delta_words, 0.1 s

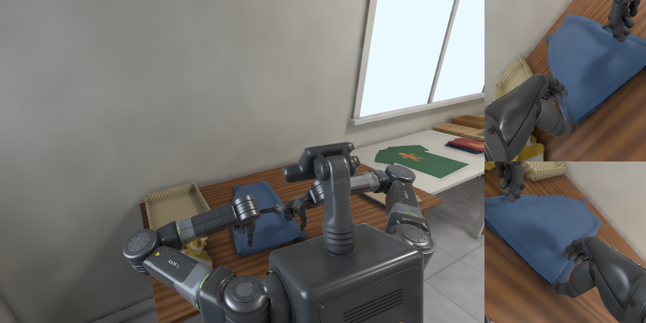R 179 631 781, -1 100 1, -55 -1 84, 55, tips 15 12 125, 21 82 125, 4 82 125, -13 83 122, -28 85 109. L -7 630 716, 0 100 0, 14 0 -99, 56, tips 15 -12 124, 21 -82 125, 4 -82 125, -13 -82 122, -28 -85 109. Base. Camera 701, -2 41 91, 100 5 0

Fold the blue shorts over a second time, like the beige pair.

R left 4 down 6 tipaway 1 tipleft 1 open 1t500500500i500501500m500500500r500500500l500500500 L left 2 down 7 away 1 tipaway 1 open 1t500501500i500500500m500500500r500500500l500500500
